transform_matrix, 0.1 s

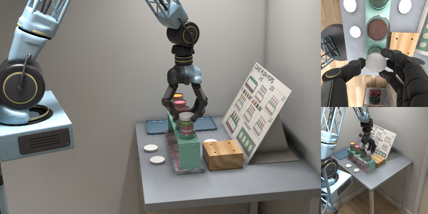R 584 21 204, 0 0 -100, 96 -27 0, 49, tips 0 -33 175, 30 24 176, 0 39 178, -30 24 176. Base. Camera -35 -1367 761, 34 88 -33, 93 -37 -4
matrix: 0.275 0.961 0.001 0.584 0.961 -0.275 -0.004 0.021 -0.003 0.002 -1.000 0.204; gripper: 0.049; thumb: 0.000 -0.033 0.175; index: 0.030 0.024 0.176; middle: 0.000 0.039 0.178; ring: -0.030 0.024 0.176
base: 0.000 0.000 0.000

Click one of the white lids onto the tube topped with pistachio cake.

matrix: 0.275 0.962 -0.004 0.583 0.962 -0.275 -0.004 0.020 -0.005 -0.003 -1.000 0.196; gripper: 0.034; thumb: 0.000 -0.011 0.168; index: 0.030 0.018 0.175; middle: 0.000 0.015 0.173; ring: -0.030 0.020 0.175
